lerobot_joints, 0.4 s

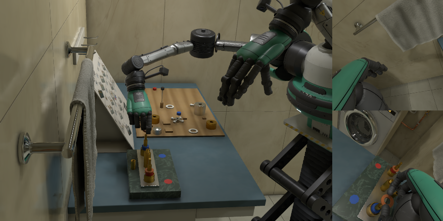R joints 101 45 -100 65 130 -69 -62, 594 -214 122, -11 2 -99, 26 97 0, 11, tips 18 28 107, 18 64 109, 6 45 63, -10 43 56, -22 42 51. L joints 99 40 -46 93 62 -108 37, 560 206 402, 0 0 -100, -100 0 0, 96, tips 15 12 123, 21 -106 124, 4 -106 125, -13 -107 122, -28 -104 102. Torso joints 213. Base. Camera 1053 780 669, -43 -81 -39, -89 45 5
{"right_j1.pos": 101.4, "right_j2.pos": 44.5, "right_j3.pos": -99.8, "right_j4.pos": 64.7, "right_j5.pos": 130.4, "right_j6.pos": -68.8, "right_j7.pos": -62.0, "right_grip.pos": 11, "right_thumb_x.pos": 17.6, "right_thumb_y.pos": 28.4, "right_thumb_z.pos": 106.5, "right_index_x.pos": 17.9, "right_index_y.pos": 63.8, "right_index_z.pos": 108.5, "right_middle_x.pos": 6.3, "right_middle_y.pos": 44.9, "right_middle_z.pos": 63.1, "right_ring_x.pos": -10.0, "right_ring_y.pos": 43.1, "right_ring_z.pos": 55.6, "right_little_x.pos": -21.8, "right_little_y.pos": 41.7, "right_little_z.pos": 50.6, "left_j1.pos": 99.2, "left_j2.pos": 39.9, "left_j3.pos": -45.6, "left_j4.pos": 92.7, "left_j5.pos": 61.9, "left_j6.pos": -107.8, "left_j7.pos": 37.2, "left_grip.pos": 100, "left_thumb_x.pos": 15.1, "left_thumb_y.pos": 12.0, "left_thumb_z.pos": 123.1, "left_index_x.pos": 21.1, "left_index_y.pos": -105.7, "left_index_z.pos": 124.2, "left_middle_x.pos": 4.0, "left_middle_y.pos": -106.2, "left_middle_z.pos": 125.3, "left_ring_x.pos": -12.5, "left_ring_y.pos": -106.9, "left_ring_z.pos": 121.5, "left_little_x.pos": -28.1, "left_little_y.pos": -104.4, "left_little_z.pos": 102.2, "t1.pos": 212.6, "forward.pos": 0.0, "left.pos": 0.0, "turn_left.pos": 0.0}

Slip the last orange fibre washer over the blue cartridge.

{"right_j1.pos": 100.3, "right_j2.pos": 44.1, "right_j3.pos": -99.5, "right_j4.pos": 63.8, "right_j5.pos": 130.4, "right_j6.pos": -68.3, "right_j7.pos": -62.9, "right_grip.pos": 0, "right_thumb_x.pos": 17.1, "right_thumb_y.pos": 30.1, "right_thumb_z.pos": 104.8, "right_index_x.pos": 18.8, "right_index_y.pos": 58.2, "right_index_z.pos": 106.1, "right_middle_x.pos": 6.3, "right_middle_y.pos": 45.0, "right_middle_z.pos": 63.2, "right_ring_x.pos": -10.3, "right_ring_y.pos": 42.5, "right_ring_z.pos": 55.8, "right_little_x.pos": -21.2, "right_little_y.pos": 41.2, "right_little_z.pos": 50.9, "left_j1.pos": 99.1, "left_j2.pos": 39.9, "left_j3.pos": -45.6, "left_j4.pos": 92.6, "left_j5.pos": 61.9, "left_j6.pos": -107.8, "left_j7.pos": 37.2, "left_grip.pos": 100, "left_thumb_x.pos": 15.1, "left_thumb_y.pos": 12.0, "left_thumb_z.pos": 123.1, "left_index_x.pos": 21.1, "left_index_y.pos": -105.7, "left_index_z.pos": 124.2, "left_middle_x.pos": 4.0, "left_middle_y.pos": -106.2, "left_middle_z.pos": 125.3, "left_ring_x.pos": -12.5, "left_ring_y.pos": -106.9, "left_ring_z.pos": 121.5, "left_little_x.pos": -28.1, "left_little_y.pos": -104.4, "left_little_z.pos": 102.2, "t1.pos": 212.6, "forward.pos": 0.0, "left.pos": -0.1, "turn_left.pos": 0.0}
